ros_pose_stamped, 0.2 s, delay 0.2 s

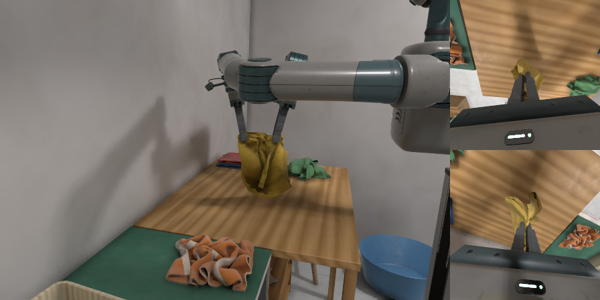R 501 -23 1010, 21 5 -98, -27 96 -1, 6. L 608 2 1012, -21 -5 -98, 27 -96 -1, 7. Base. Camera 334 1135 1254, 28 -93 -24, -96 -29 1
right_pose: {position: {x: 0.5008, y: -0.0230, z: 1.0098}, orientation: {x: -0.135, y: 0.985, z: 0.010, w: 0.107}}
right_gripper: {position: 0.0057}
left_pose: {position: {x: 0.6081, y: 0.0019, z: 1.0117}, orientation: {x: 0.985, y: 0.137, z: -0.106, w: 0.009}}
left_gripper: {position: 0.0068}
base: {forward: 0.0000, left: 0.0000, turn_left: 0.000}

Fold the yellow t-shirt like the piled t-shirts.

right_pose: {position: {x: 0.5012, y: -0.0210, z: 1.0100}, orientation: {x: -0.136, y: 0.985, z: 0.011, w: 0.107}}
right_gripper: {position: 0.0028}
left_pose: {position: {x: 0.6085, y: 0.0035, z: 1.0108}, orientation: {x: 0.985, y: 0.137, z: -0.106, w: 0.009}}
left_gripper: {position: 0.0076}
base: {forward: 0.0000, left: 0.0001, turn_left: 0.000}
